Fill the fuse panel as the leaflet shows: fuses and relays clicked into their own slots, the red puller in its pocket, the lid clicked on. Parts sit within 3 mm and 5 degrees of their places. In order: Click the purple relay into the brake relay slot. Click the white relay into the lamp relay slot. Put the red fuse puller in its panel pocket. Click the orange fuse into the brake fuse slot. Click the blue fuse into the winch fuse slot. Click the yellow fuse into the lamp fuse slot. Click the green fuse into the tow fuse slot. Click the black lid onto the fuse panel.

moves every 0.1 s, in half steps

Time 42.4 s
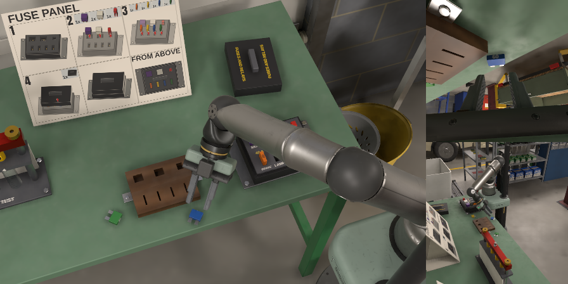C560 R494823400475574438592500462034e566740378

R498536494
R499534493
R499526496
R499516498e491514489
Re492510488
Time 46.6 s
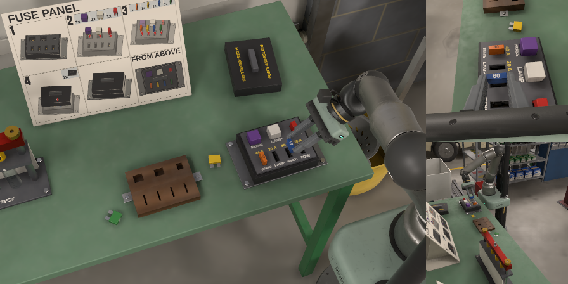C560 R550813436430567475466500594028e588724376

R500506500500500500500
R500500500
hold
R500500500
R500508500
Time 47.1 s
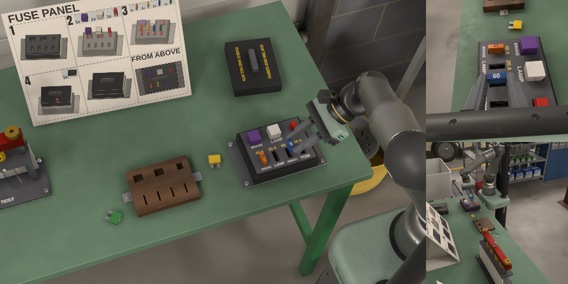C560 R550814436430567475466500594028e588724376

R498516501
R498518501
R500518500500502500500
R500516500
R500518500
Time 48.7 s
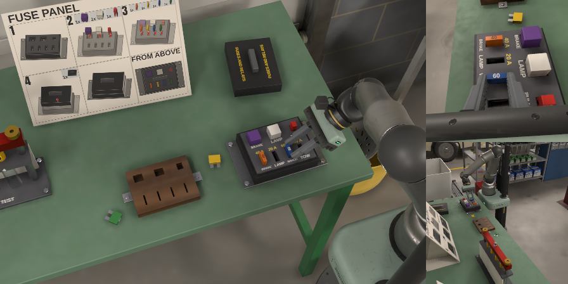C560 R550819437430567475467500594040e586724380

hold
hold
hold
hold
R496486501
R491466505500498500500e510498481
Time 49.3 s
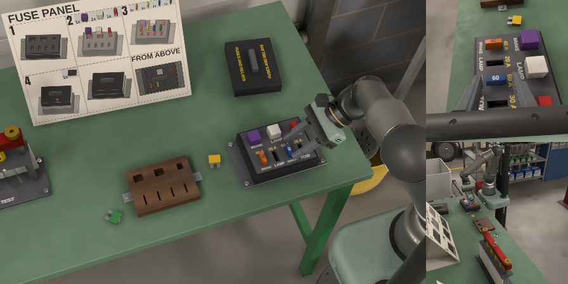C560 R550817437430567475467501594042e587724380

R483438511504494502500e516496473
R473420518508490503500e520492475
R470422517518474509500e521488497
R467440520527458514500e519486526
R467466520537442521500e514486551
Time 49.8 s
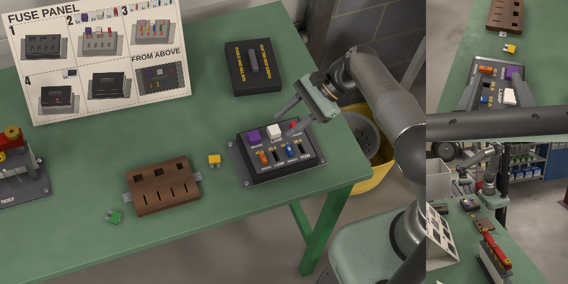C560 R543800441431566470450486585042e592721378

R469490516544430531500e502492564
R469500513548424535500e485504563
R468504512551422538505e470514554
R467506510551422541500
R467506510549422542500
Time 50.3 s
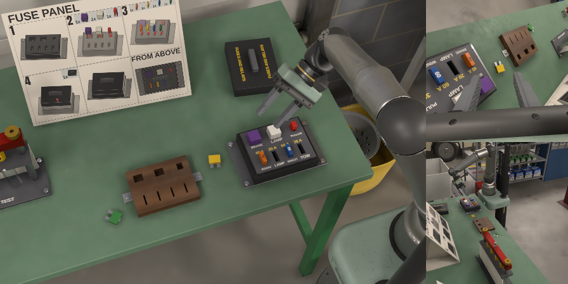C560 R533799445439562450425434509047e587723393

R467506507548424544500
R467510504547424546500
R467512502546422548500
R467512502543422547500
R466512497543422547500
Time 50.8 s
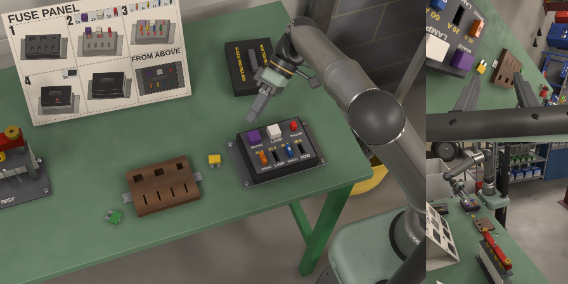C560 R524802446455563437481424438047e577730402

R466514494541422549500
R465516493537420547500
R465518493535418547500e476526521
R465520490530418545500e477526519
R467520489526418546500e475528516
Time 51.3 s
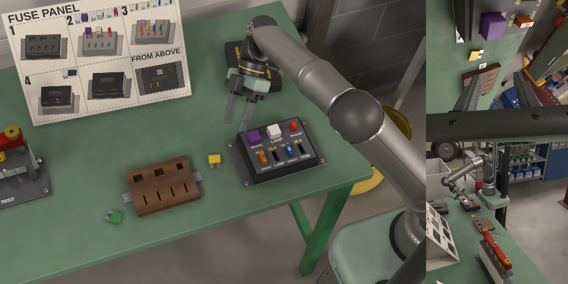C560 R515807443477569431563457436047e569738408

R464520486522416544500e470530515
R464520486518416543500e470534515
R466522484512418539500
R469522485509426535500e461546504
R477532488502442527500e462546498
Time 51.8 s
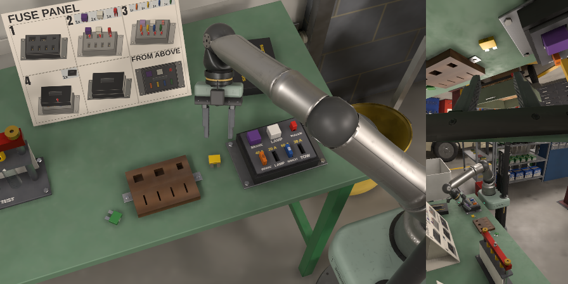C560 R505813440503574433600494497047e561748411

R484544490500460518500e471538503
R492542497501478510500
R496532498
R500516500
R500506500
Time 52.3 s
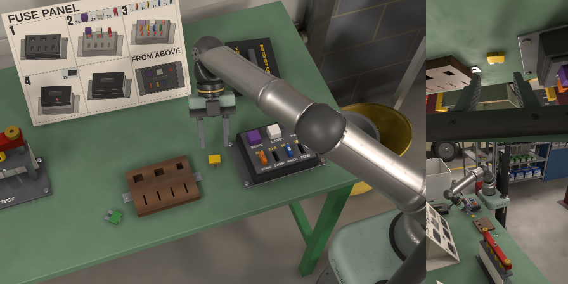C560 R504821439508574434599500512047e556754411

R500500500500500500500
hold
hold
R500506500
R500512497
R500522494
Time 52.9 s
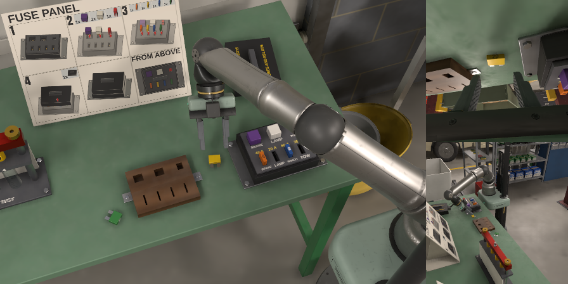C560 R504823438508574434599500512047e556755411

R500530494
R500534494
R500532494498502501500
R500524494
R500516497
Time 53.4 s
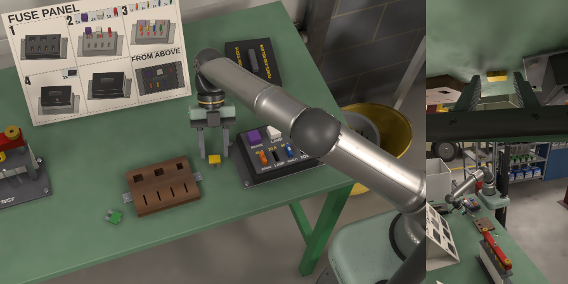C560 R504830437507574433599500511047e554757410

hold
hold
R500500500502500499471
R500500500
R500500500500500500500
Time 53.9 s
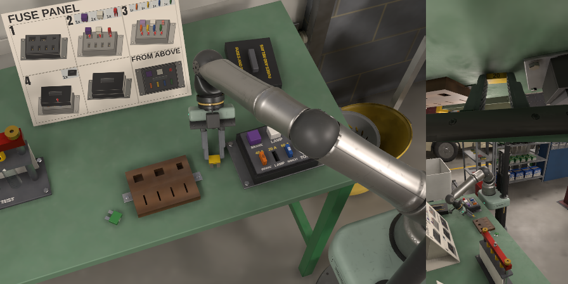C560 R504831437508574433599500511028e554757410

hold
hold
hold
R500484500
R500464500500502500500
R504442499502508499500
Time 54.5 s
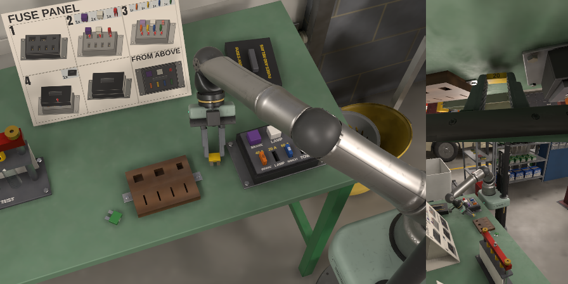C560 R504828437507574433599500510028e555756410

R507430496503518497500
R512440492505538496500
R517462489503556495500
R522474486498572494500e559426455
R527478485492582494500e567426456
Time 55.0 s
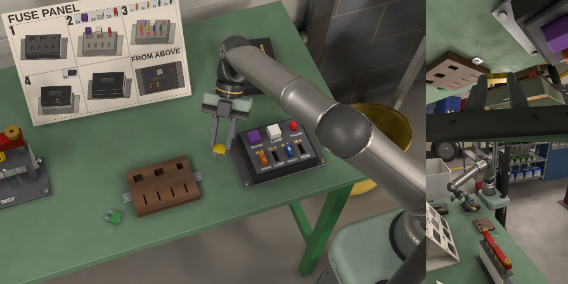C560 R508814434482575437595496468028e566739401

R530480485482584491500e568436460
R528482487472582489500e566446470
R529482491464578489500
R529480491457574487500
R529482491449572483500
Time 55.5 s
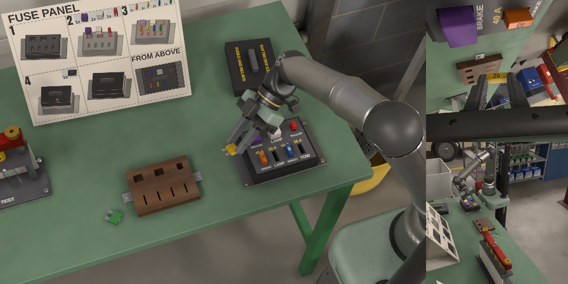C560 R516809431443563447545469416028e584725393

R530484493445570481500
R530486495439566478500e552472500
R530488495434562475500e551476504
R531492500430560470500e547480502
R531494500427560467500e547482502
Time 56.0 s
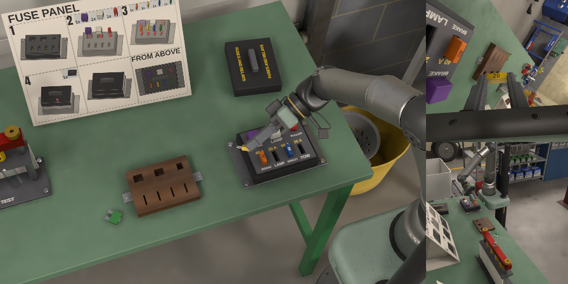C560 R524806430425550456482421442028e598718393

R530496501425560464500e548482501
R531498502422558461500e551484504
R532500504422560458500e556484505
R532502507424560454500e563484506
R532506507423562453500e571484513
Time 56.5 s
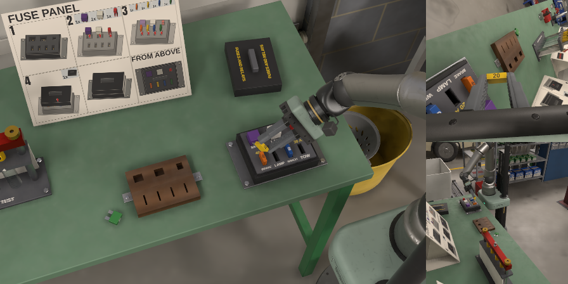C560 R533805431421551465440425527028e613713394

R532508510424564451500
R532506510430564452500
R529508509435562455500
R523516509449552465500
R515524505464540473500
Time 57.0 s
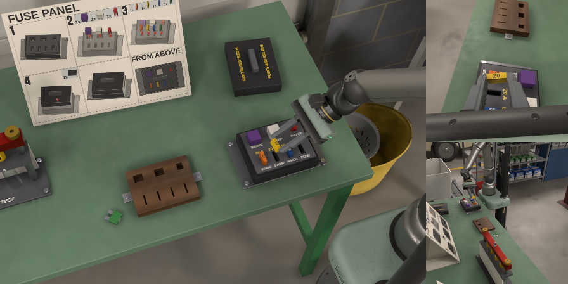C560 R541808433428564473456487589028e632712400

R508530503477524483500
R505530503491512492500
R500520500497504497500
hold
hold
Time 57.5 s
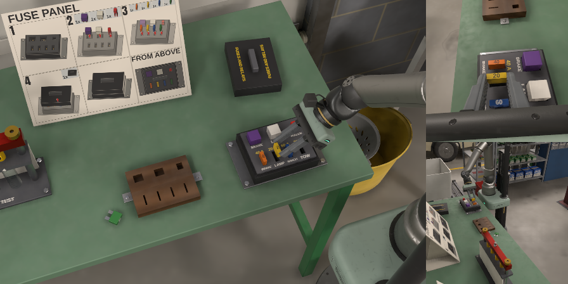C560 R542814434430567475467500594028e624712397

hold
R500508500e485502497
R499516498
R497520500
R500518500
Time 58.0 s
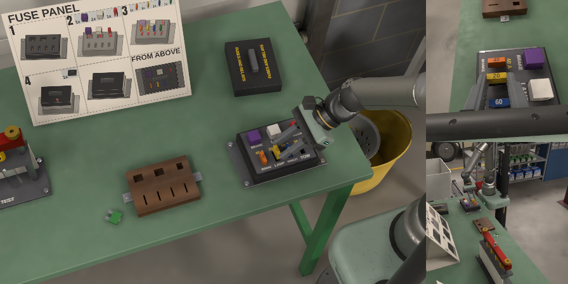C560 R542816434430567475466500594028e618713395

R500518500
R500518500
R500520500
R499524498
R499524498
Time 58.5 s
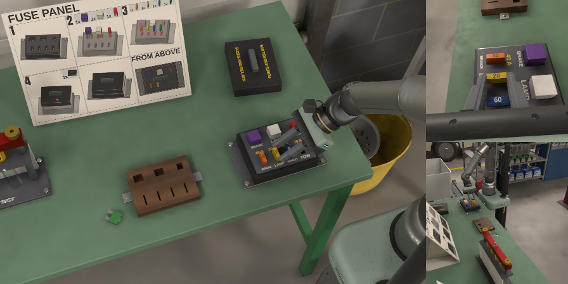C560 R542820434429565475467500594028e609714393

hold
R500506500
R500498500
R500496500
hold
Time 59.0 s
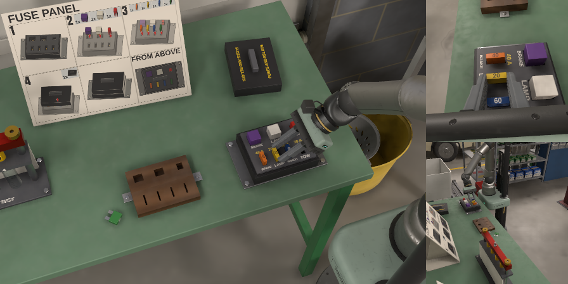C560 R542820434430567475467500594028e611714393

hold
R500496500498500501514
hold
hold
R502500499
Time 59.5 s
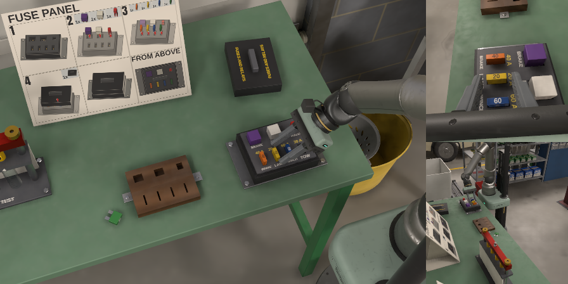C560 R542819434430567475467500594042e611714393

hold
hold
hold
R500484500
R499468498502500499500
R490462495507496496500
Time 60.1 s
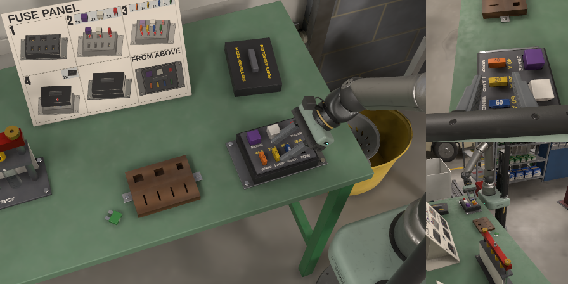C560 R542815433430567475466500594042e619712395

R475466490515488493500
R452484478527474485500
R430502467539460478500
R411514457545448472500e385516430
R402514452546436474505e370530422
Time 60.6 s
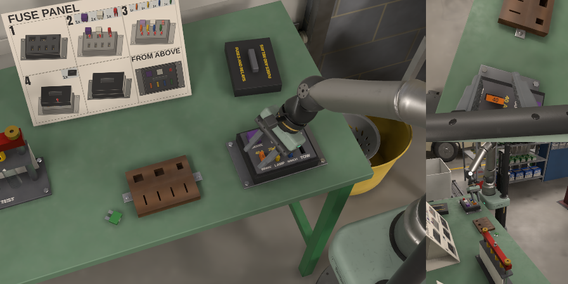C560 R524813425453586479434481572042e613713389

R396516452544428478500e374542426
R395514450544426484500e389550437
R393512452542424491500e409550452
R390510451540420498500e420550458
R390510454542420506500e431554453
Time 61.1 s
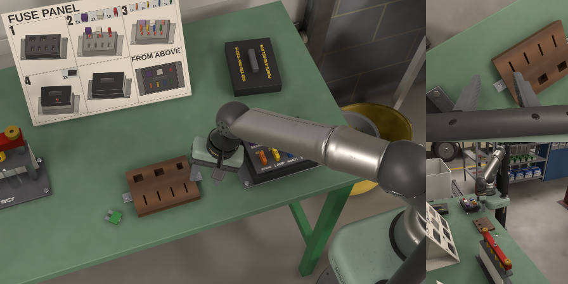C560 R495816412474596492404474499047e584727373

R387510454543420513500e445550454
R383508455548420519500e454550450
R381506456553424526500
R382504454560428528500
R385500461562434529500
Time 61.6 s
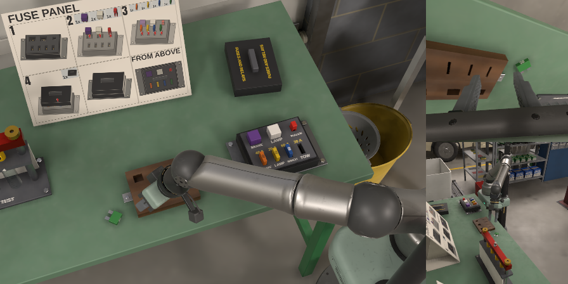C560 R463819399454588514438480424047e571740360

R402500465556446526500
R425500474547462521500e485528479
R454506484529478512500e489516493
R478512495514490507500
R492508499
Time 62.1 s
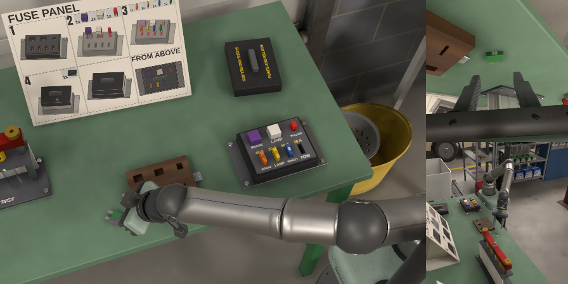C560 R448820394439575525462500407047e567748355

hold
R501500502500500503500
hold
R500500500500500500500
R500498500
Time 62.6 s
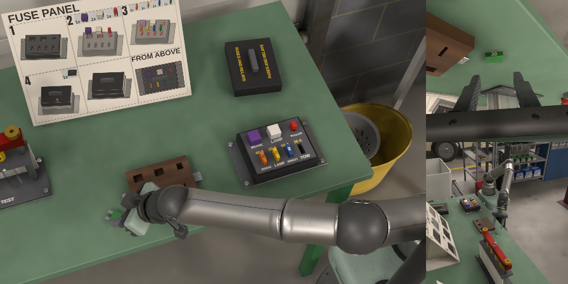C560 R448821394438574525462500407047e567748355

hold
R500500500
R500506500
R498512501
R495522504
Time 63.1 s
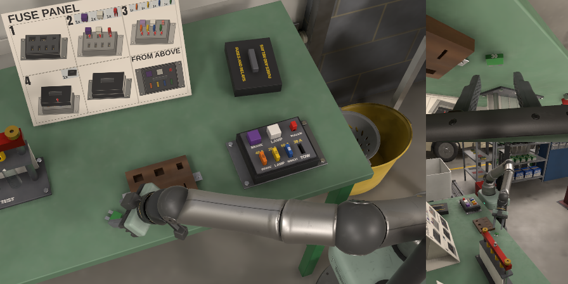C560 R448822394438574525462500407047e566748355

R494530505
R494536505
R495534504
R497524503
R498514501e495512491
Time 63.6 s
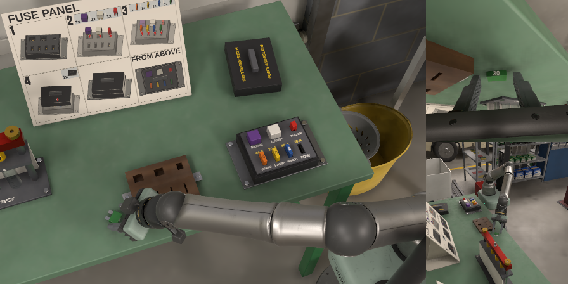C560 R447831395438574525462500407047e563752356

R498508501
hold
hold
R500498500500500500471
hold
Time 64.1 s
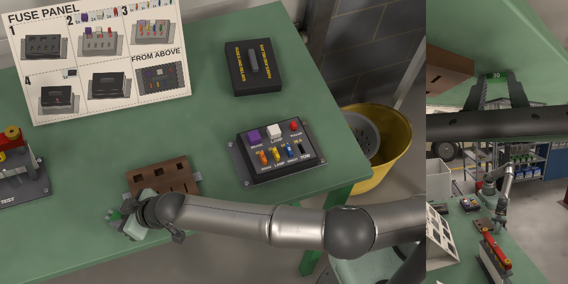C560 R446831395438574525462500407028e562753355

R500500500
hold
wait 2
R500484500
R503464500
R507436502496504501500
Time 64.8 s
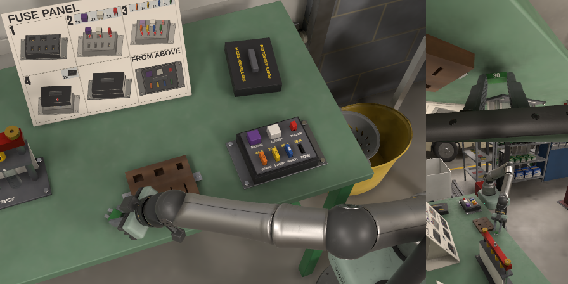C560 R447828395438574525462500407028e564752355

R515414508490508503500
R534418518480516507500
R556436529469524510500
R575462539455534512500
R590480544445542513500
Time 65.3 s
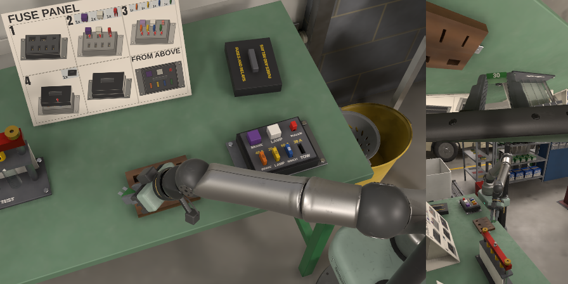C560 R459809401436575518447474419028e576736361

R598490548442544512500e568434549
R602494549441544511500e571442550
R604496548441546508500e574444563
R605494547440546507500e575452557
R607494545439546505500
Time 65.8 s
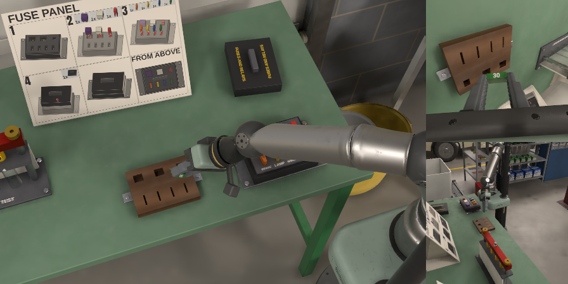C560 R484807413434575506428438468028e597720376

R609498544439544502500
R613496546439544502500
R614496542439546499500
R617498542436546496500
R619500541438544495500
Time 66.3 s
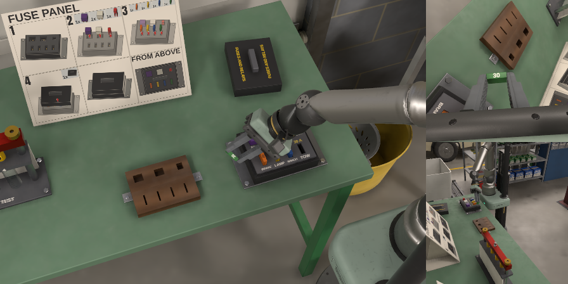C560 R518806426431572490433441545028e622712394

R623498542438544492500e618500568
R623498542437544491500e607508543
R617500539441542490500e592512519
R608504534447536490500e568510503
R584518528458528491500
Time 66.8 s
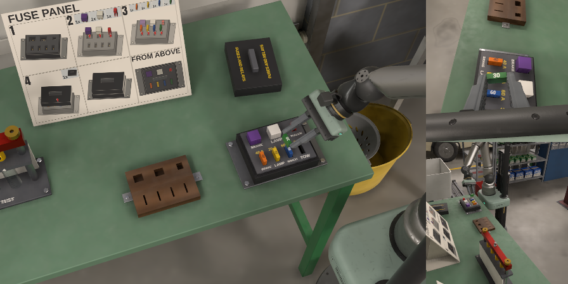C560 R550806436429567478458485590028e650714404

R559534520469520492500
R532536512484510493500
R514530507
R501518504
hold
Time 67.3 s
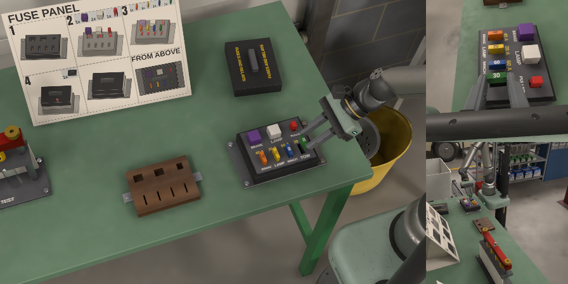C560 R558813439430567475466500594028e644713405

hold
R501500502500502500500
hold
hold
R500508500
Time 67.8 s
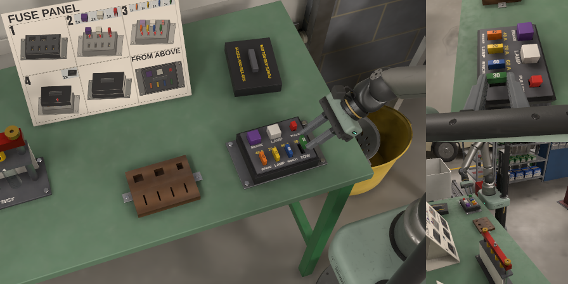C560 R559814439430567475467500594028e645713405

R500518500e481500508
R499520498
R500518500
R500516500e493502514
R500518500e503504521
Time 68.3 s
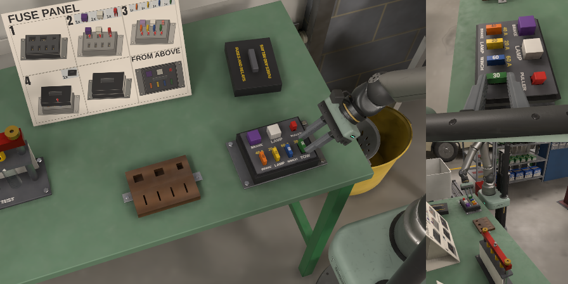C560 R558818439430566475467500594028e641713408

R500520500e511508528
R500522500e516510531
R502518499e511508522
Re502504512
R502506499502500496500
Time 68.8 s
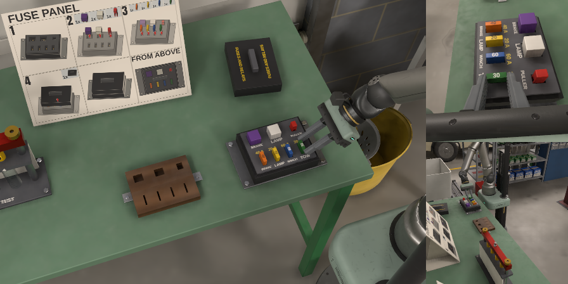C560 R558820439429565475467500594028e644714412

R502498499
R502496499
hold
hold
R503496500498498501514
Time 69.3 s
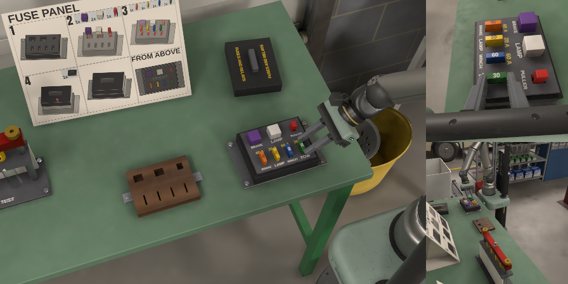C560 R558820439430567476467500594028e641713409

hold
hold
hold
hold
hold
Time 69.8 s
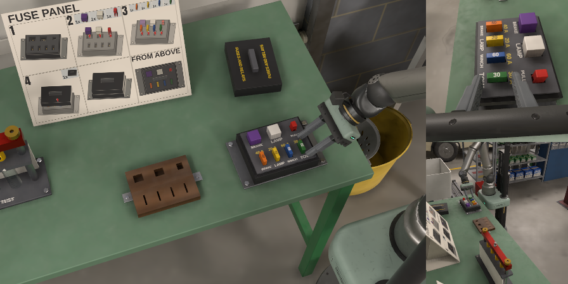C560 R559819439430566475466500594042e641713409

R500484500e488496473
R498466501502500499500e506496464
R495448504508494501500e559504483
R496434511518486503500e584512494
R491448523538474504500e553508497
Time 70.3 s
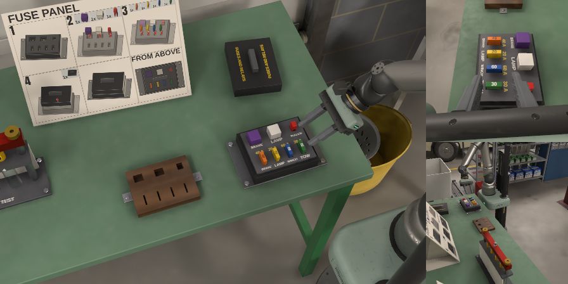C560 R558807441431568477460489591042e651714405

R484476534558460506500e514502504
R480494541569446504500
R479500547578438502500
R477502551581436499500
R477502551578434496492
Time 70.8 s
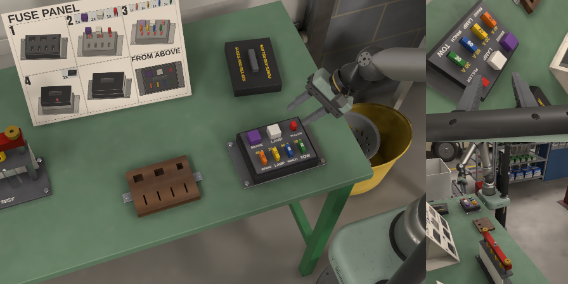C560 R553805452437577491427445540042e650714408

R477504551576430493500
R479504549575430489500
R479502549574430485500
R479502549571426482500
R479502549568426479500
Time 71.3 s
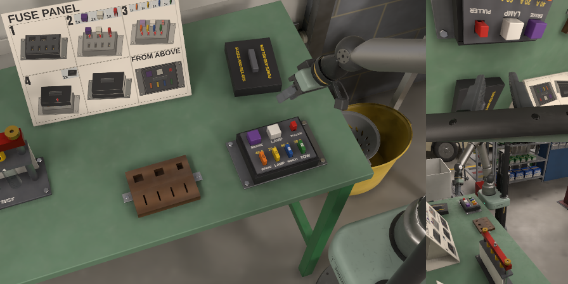C560 R546806467448585510429463439034e642714413

R480500551566426475500
R479500549563424470500
R480502551561424467500
R479500549560424465500
R480500551556422460500
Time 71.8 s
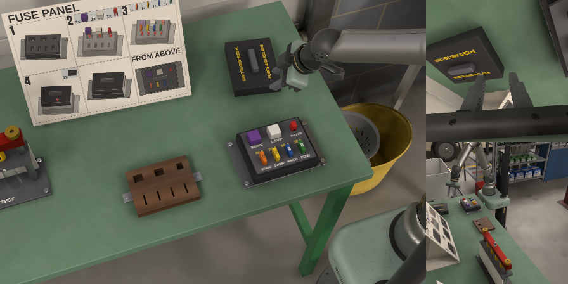C560 R541806480459588525483520403034e634716421

R482500550553422457500
R482500550549424456500
R481500548548422451500
R479500549545422448500
R481498548540424445500
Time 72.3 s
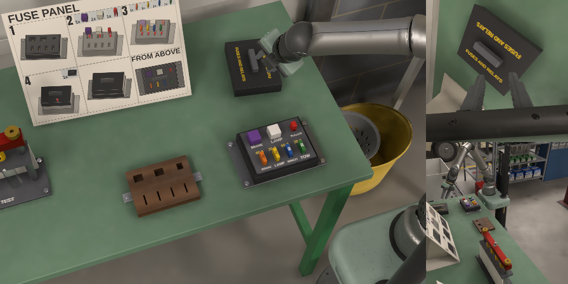C560 R535806495475587542571546447034e628722434

R482498550537424442500e473532552
R481500548534426442500e471534549
R482500544531432444500e468530540
R484508534524446454500
R490518525516462466500
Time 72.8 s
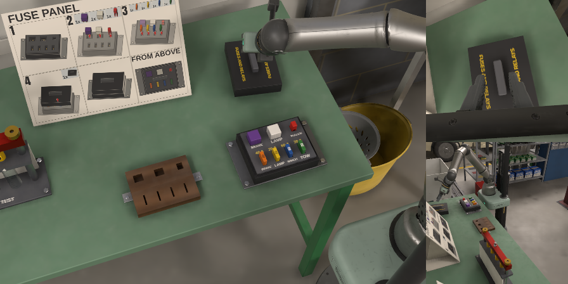C560 R531807506487583554599510507034e620730446

R495526515509478479500
R500528506503492492500
R500518500
R500506500500500500500
hold
hold
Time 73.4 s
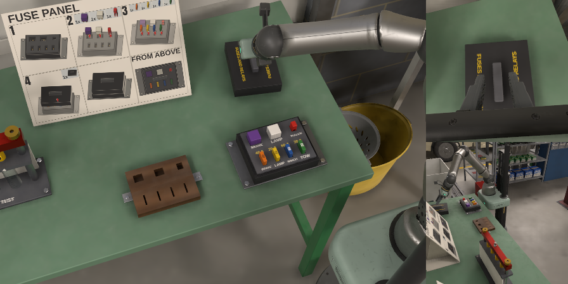C560 R530812508490582556598500518034e617733449

R500504500
R498510501
R498522504
R500530506
R500534506
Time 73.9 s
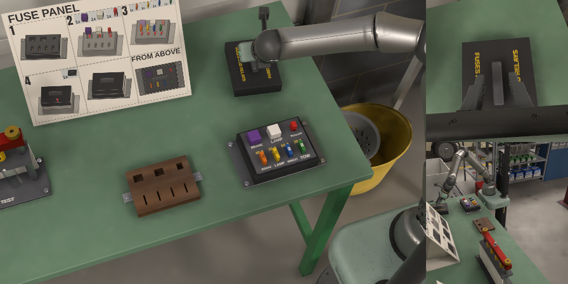C560 R530816509490582556598500518034e616734451

R500532506500502500500
R500524506
R500516503
R500508500
hold
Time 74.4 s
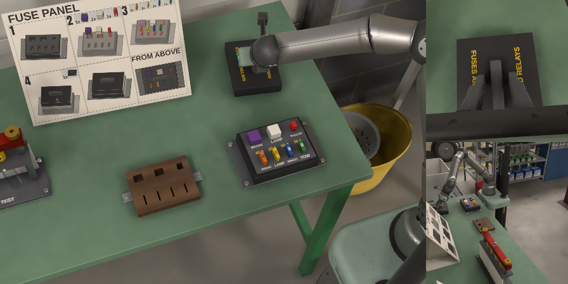C560 R530822510490582556599500517034e614736453

hold
R500500500500500500466
hold
hold
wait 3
R496482498
